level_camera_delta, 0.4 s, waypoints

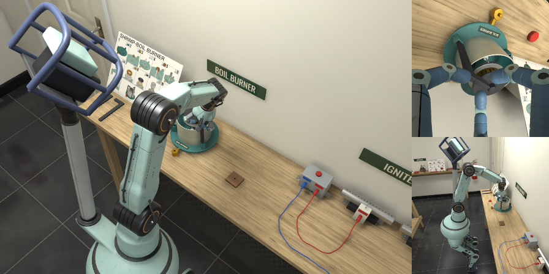R -30 1138 1039, -23 94 27, -66 -35 66, 30, tips 0 -23 132, 20 12 132, -20 12 133. Base. Camera 1330, 0 76 64, 100 0 0

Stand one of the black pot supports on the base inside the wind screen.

R502496503498452483501t500500500i499500500m500500500 B500500500
